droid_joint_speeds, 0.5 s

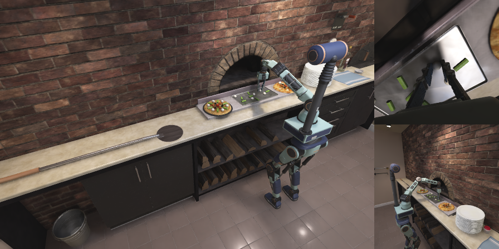R joints -32 53 -59 76 45 75 -8, 615 -6 29, 0 -1 -100, -33 -94 1, 27. Torso joints 407. Base. Camera -863 1353 1030, 75 -28 -60, -38 -92 -5

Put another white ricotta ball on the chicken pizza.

[0.07, -0.07, -0.08, -0.12, -0.04, 0.18, -0.03, 0.82, 0.000, 0.000, 0.000, 0.000]
